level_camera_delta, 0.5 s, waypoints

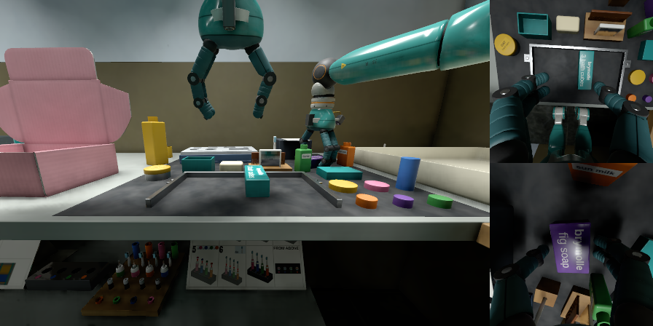R 215 90 496, -1 99 11, 34 11 -93, 68, tips 0 -43 146, 12 41 147, -12 42 147. L -20 -34 293, -1 97 26, 100 1 0, 67, tips 0 43 146, 12 -41 147, -12 -42 147. Base. Head 0 12. Camera 113, 0 20 98, 100 0 0

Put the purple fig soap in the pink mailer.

R500500500500500500488t500507500i500494500m500493500 L500500500500500500501t500500500i500500500m500500500 B500500500 E501500
